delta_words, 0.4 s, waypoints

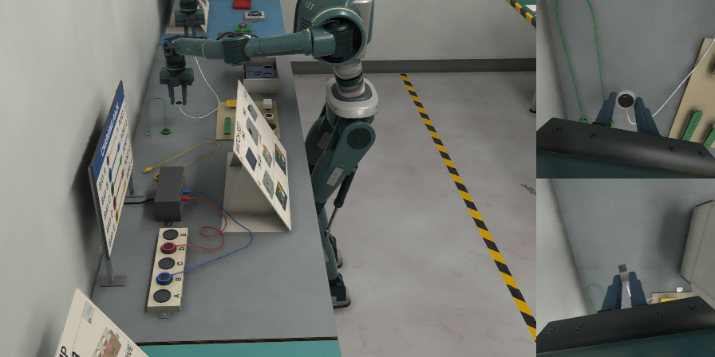R -292 922 2316, 0 100 -1, 97 1 22, 14. L -314 1031 2036, -1 100 1, 100 1 -10, 32. Base. Camera 1951, 0 56 83, 100 0 0

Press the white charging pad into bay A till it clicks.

R left 24 up 83 ccw 2 close 14 L up 124 near 52 ccw 1 close 32 B500500500
